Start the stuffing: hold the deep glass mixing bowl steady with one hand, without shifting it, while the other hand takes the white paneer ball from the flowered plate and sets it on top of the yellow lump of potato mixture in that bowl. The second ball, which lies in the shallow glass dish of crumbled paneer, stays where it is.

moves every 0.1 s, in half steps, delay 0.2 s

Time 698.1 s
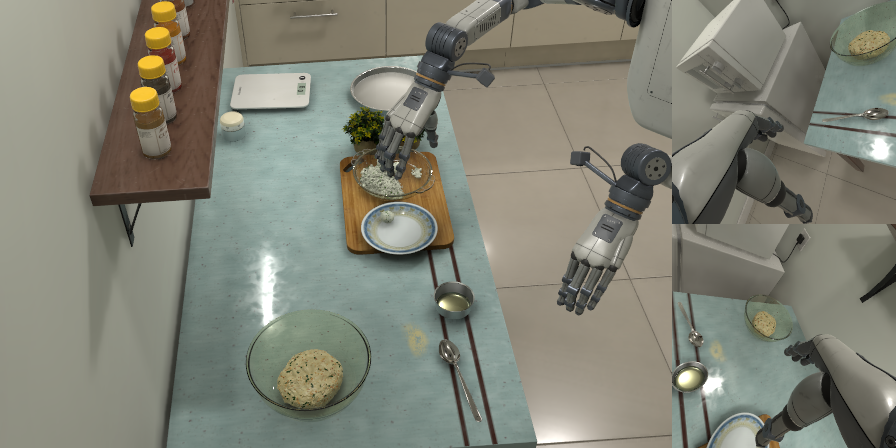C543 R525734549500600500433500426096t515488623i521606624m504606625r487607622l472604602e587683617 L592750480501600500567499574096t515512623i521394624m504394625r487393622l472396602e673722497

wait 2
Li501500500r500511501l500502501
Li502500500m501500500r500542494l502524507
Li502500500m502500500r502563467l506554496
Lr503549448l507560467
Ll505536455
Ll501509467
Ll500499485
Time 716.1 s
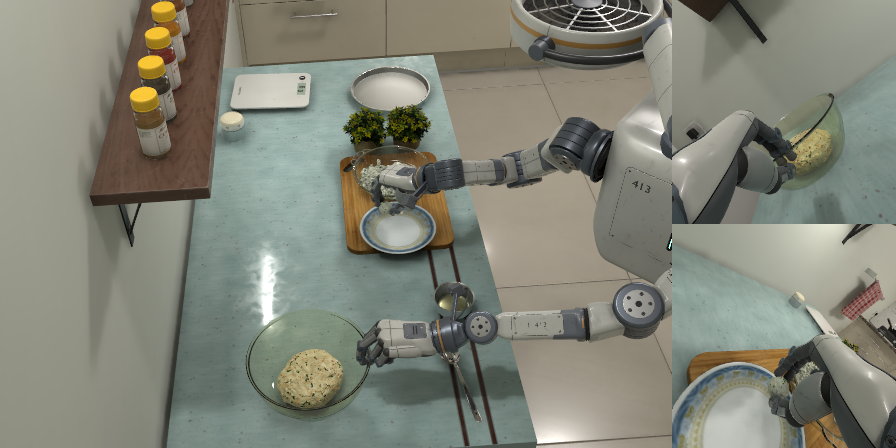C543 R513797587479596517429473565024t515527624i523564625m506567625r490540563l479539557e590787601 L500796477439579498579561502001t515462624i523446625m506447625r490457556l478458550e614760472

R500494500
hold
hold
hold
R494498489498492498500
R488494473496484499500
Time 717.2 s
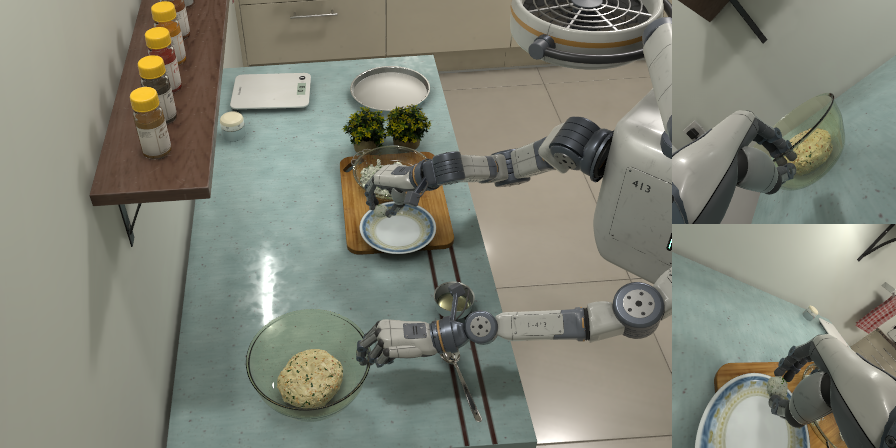C543 R510792577478597511420476555024t515527624i523564625m506567625r490540563l479539557e583785600 L500796477439579498579561502001t515462624i523446625m506447625r490457556l478458550e614760472

R464480410491468497500e444484474
R465478412490466498500e450482473
R465478412490466498500
R465478412490466498500
R464480410490464498500
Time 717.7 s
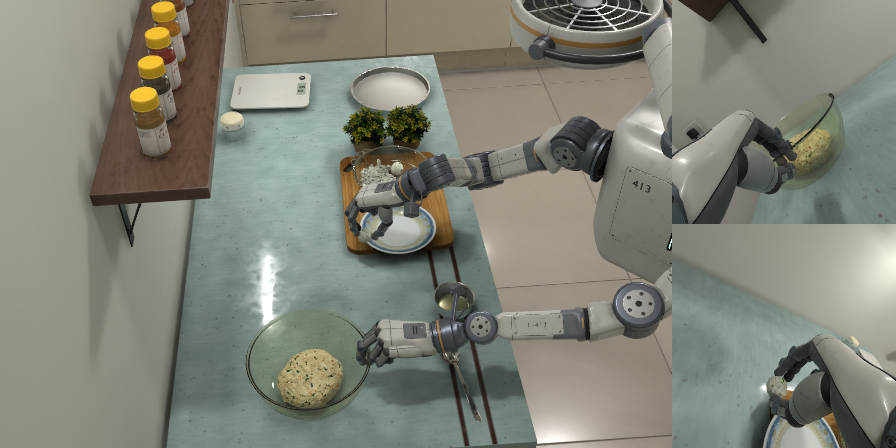C543 R500786552480598498407482532024t515527624i523564625m506567625r490540563l479539557e566781593 L500796477439579498579561502001t515462624i523446625m506447625r490457556l478458550e614760472

R464480410490464498500
R464480410488464498500
R464482410488462498500
R464486408490462498500
R464488406490464498500
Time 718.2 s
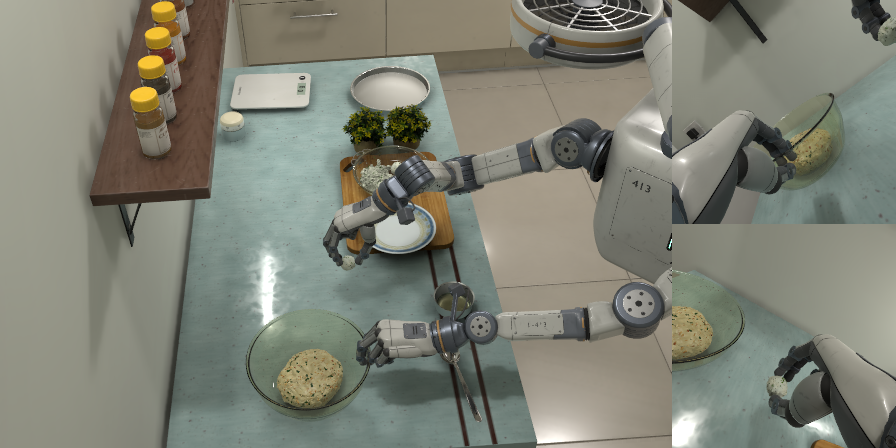C543 R491780528487598484401487501024t515527624i523564625m506567625r490540563l479539557e554775582 L500796477439579498579561502001t515462624i523446625m506447625r490457556l478458550e614760472

R464490406490466498500
R462494405490468499500
R464500406490470499500
R464508406490470499500
R465518412492472499500
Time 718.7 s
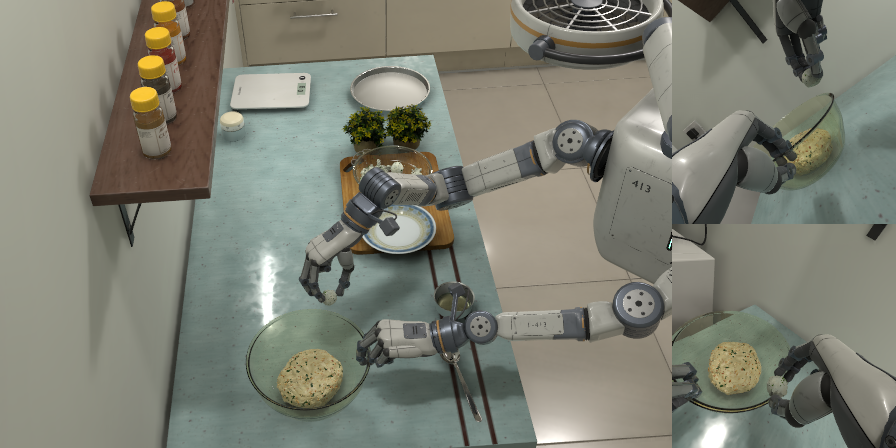C543 R481776502497596473405489469024t515527624i523564625m506567625r490540563l479539557e545770565 L500796477439579498579561502001t515462624i523446625m506447625r490457556l478458550e614760472

R470536424494474499500
R477552439494478499500
R486560458494484501500
R492560475496488501500
R496554488498492500500
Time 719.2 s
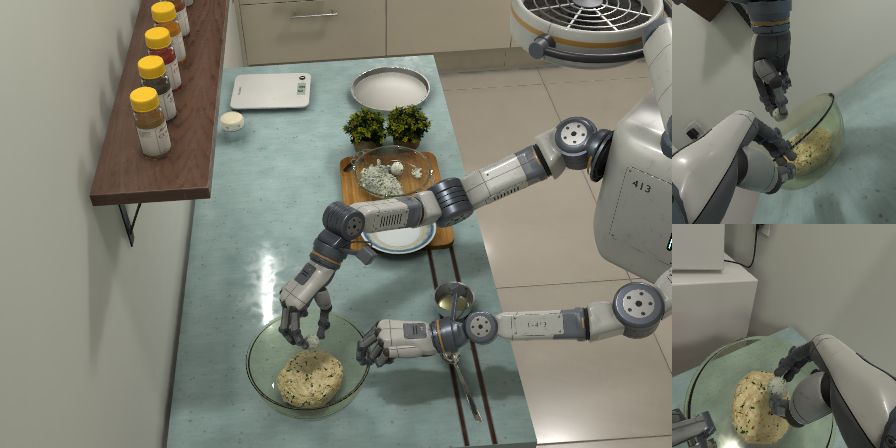C543 R473783481507594467416488447024t515527624i523564625m506567625r490540563l479539557e542762546 L500796477439579498579561502001t515462624i523446625m506447625r490457556l478458550e614760472

R499542494
R500530498
R500520498
hold
hold
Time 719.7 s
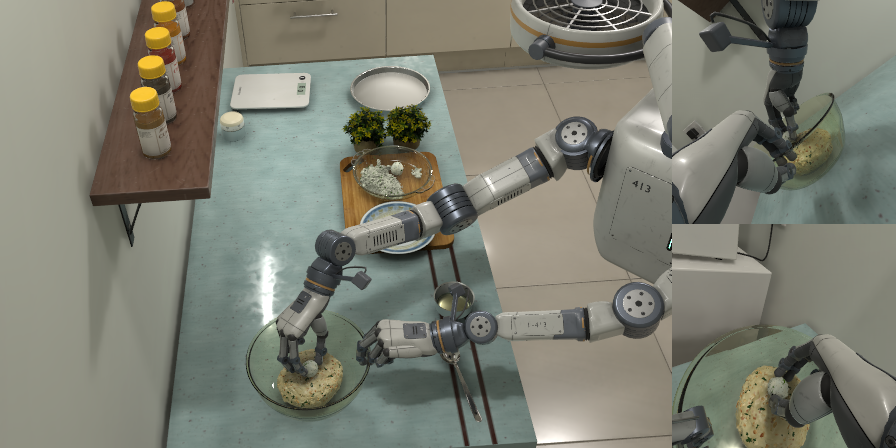C543 R472795477509593466420487442024t515527624i523564625m506567625r490540563l479539557e544762542 L500796477439579498579561502001t515462624i523446625m506447625r490457556l478458550e614760472

hold
R500502500i500501500 Lt500491497i500504499m500505498
Rt500497500i500504500m500503500r500500501l500500501
Rt500494500i500508500m500506500r500500502l500500502
Rt500493500i500508500m500507500
Rt500494501r500500502l500500502
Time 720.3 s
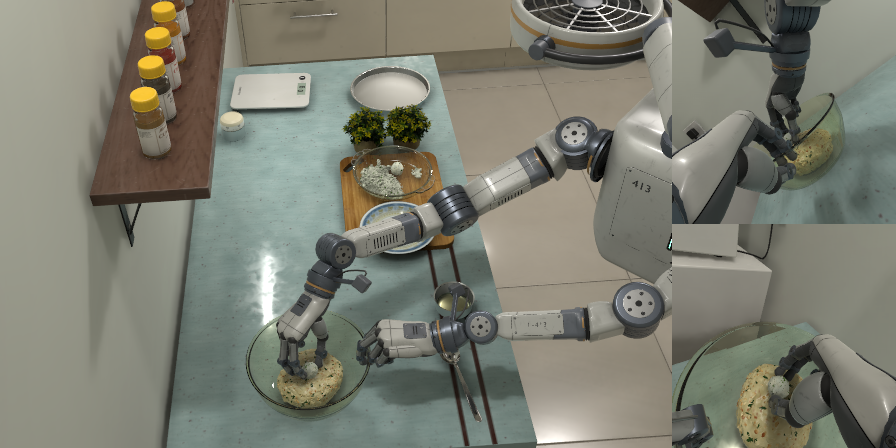C543 R472796477509593466420487442027t515526624i523567625m506568625r491540563l479539557e544763541 L500796477439579498579561502001t515462624i524446625m506447625r490457556l478458550e614760472

Rt500496501
R500496500t500494501i500504500m500503500
R500488500t500494500
R500476500t500494500i500505500m500505500 Lt500495499i499502500m500502499
R500462500t500498500 Lt500501500i500501500m500501500
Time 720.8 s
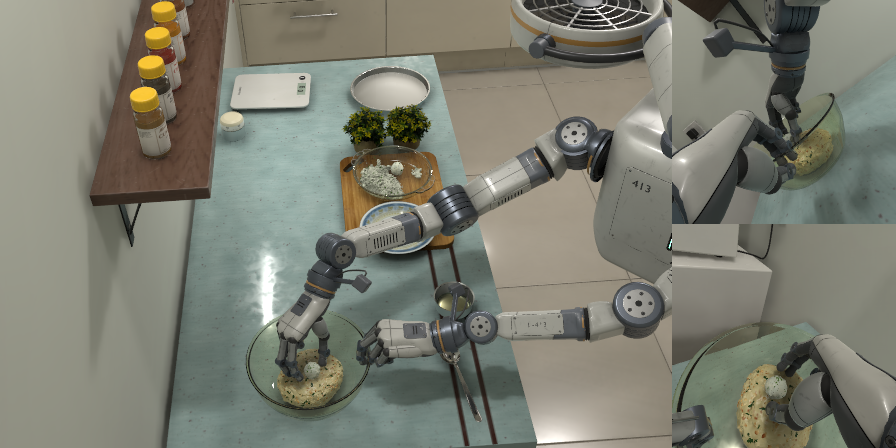C543 R472796477510593466420487442044t515517625i523576625m507576625r491540566l478539559e544762541 L500796477439579498579561502001t515462624i524446625m506447625r490457556l478458550e614760472

R500448502t500497500i500505500m500505500 Lt500502500i500498500m500498500
R505434503 Lt500504500i500495500m500496500
R513424508t500495500i500505500m500505500 Lt500510500i500488500m500487500r500501502l500501501
R525416517 Lt500513500i500486500m500485500r500503503l501502505
R538422527t500495500i500505500m500505500 Lt500508500i500491499m500490499r500501505l500501504
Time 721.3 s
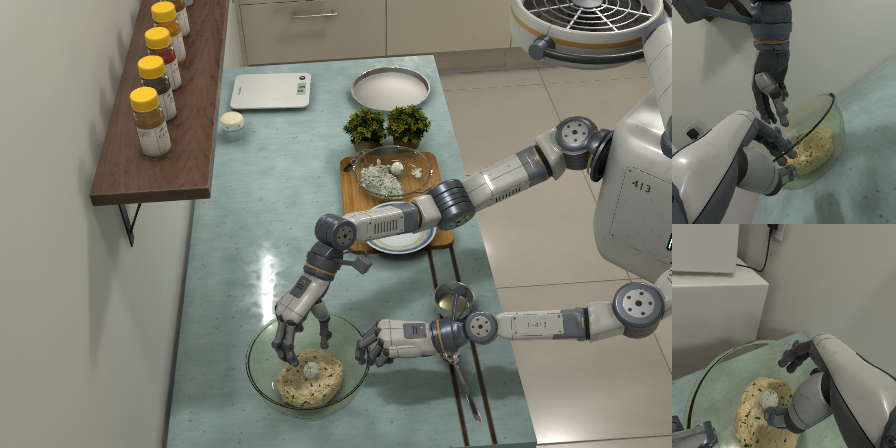C543 R473782478509593466419487442055t515512624i524582625m507582625r491540566l478539559e542760542 L500796477439579498579561502008t515466624i524442626m507443625r490457556l478458551e614760472

R549434533498500498500t500496500m500504500 Lr500501503l501502504
R549450533t500496500i500504500m500504500 L502492500t500503500i500496500m500496500r500500502l501501504
R543464530 L508480501t500503500r500500502l501501504
R534476523 L518458499t500506500i499494500m500494500r500500502
R522484513 L530434498m500496500r500500502
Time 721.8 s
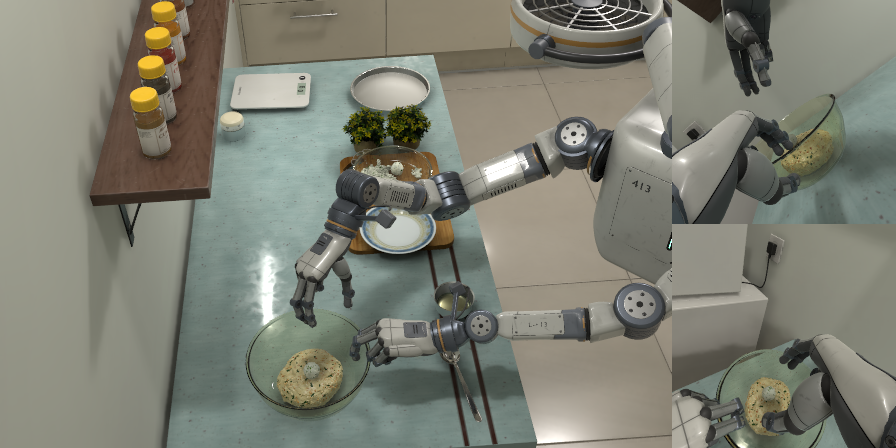C543 R484764485509593465419486443069t515505625i524589625m507589625r491540566l478539559e542762551 L500794477439579498579561502033t515477624i524429625m507429625r490459561l479461557e614760471

R511490508 L540420500t500506500i500494500m500494500r500500502
R505498503 L549418503r500500502e532450431
L549428505t500506500i500494500m500494500r500500502e530448441
L545442503i500496500e528460455
L535456503r500501501e520474471
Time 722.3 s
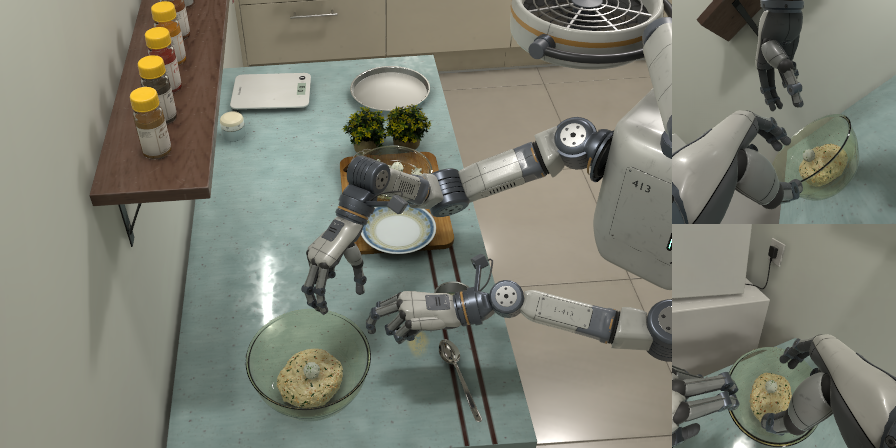C543 R488761489509593465419487443070t515504625i524589625m507589625r491540566l478539559e542763555 L510775477439579498579561502048t515484624i524421625m507421625r490459565l479461559e621754455

L522472501
L512484500
hold
L500500502
hold
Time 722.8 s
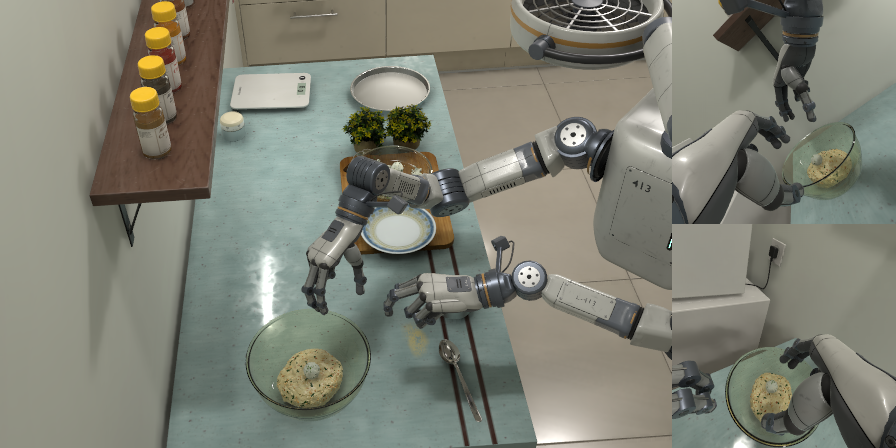C543 R488761488509593465419487442070t515504625i524589625m507589625r491540566l478539559e542763555 L517767478439579498579561502055t515488624i524418625m507418625r490460566l479461559e626747448

hold
L500500500
hold
hold
hold
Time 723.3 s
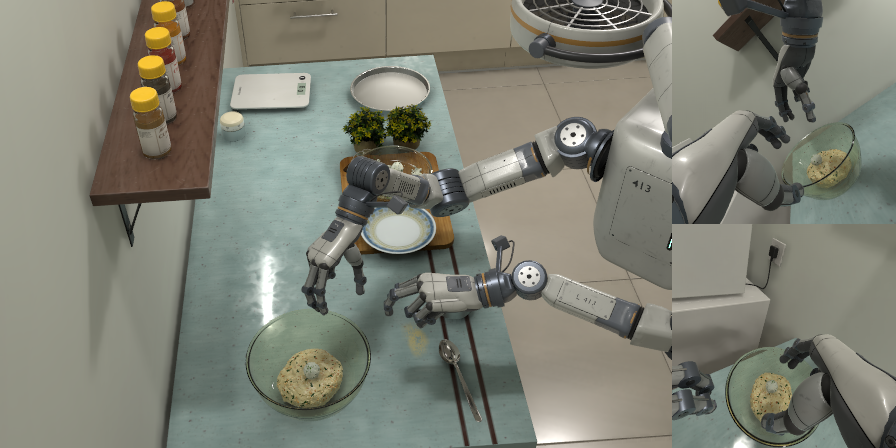C543 R488762488509593465419487442070t515504625i524589625m507589625r491540566l478539559e542763555 L517767478439579499579561502055t515488624i524418625m507418625r490460566l479461559e626747448

hold
hold
hold
hold
hold
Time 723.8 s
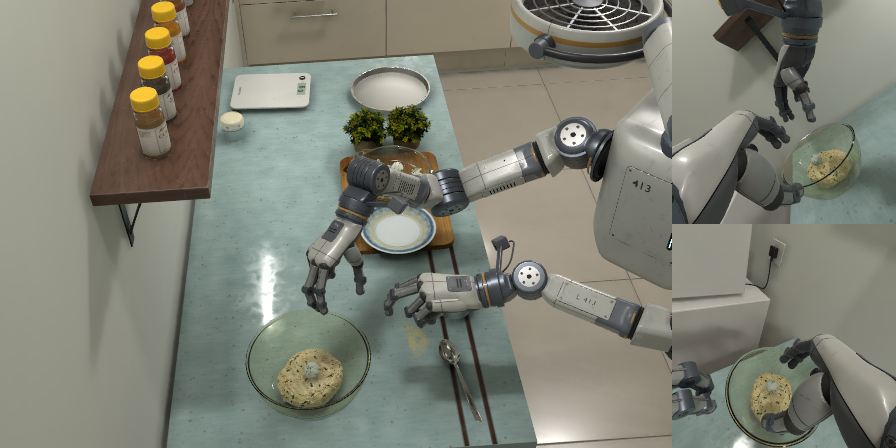C543 R488762488509593465419487442070t515504625i524589625m507589625r491540566l478539559e542763555 L517767478439579499579561502055t515488624i524418625m507418625r490460566l479461559e626747448

done
